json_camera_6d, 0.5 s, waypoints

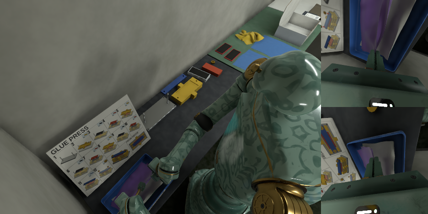R -24 306 914, -27 38 88, 71 70 -8, 2. L -145 418 830, -26 39 88, 72 69 -10, 3. Base. Camera 992, 0 -60 -80
{"right": {"position": [-0.024, 0.306, 0.914], "rotation": [0.649, -0.605, 0.461, 0.710, 0.699, -0.082], "gripper": 0.002}, "left": {"position": [-0.145, 0.418, 0.830], "rotation": [0.647, -0.610, 0.458, 0.718, 0.689, -0.096], "gripper": 0.003}, "base": [0.000, 0.000, 0.000]}

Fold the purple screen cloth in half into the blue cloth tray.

{"right": {"position": [-0.004, 0.331, 0.920], "rotation": [0.650, -0.606, 0.459, 0.694, 0.719, -0.033], "gripper": 0.002}, "left": {"position": [-0.125, 0.443, 0.836], "rotation": [0.647, -0.612, 0.455, 0.702, 0.711, -0.041], "gripper": 0.003}, "base": [0.000, 0.000, 0.000]}
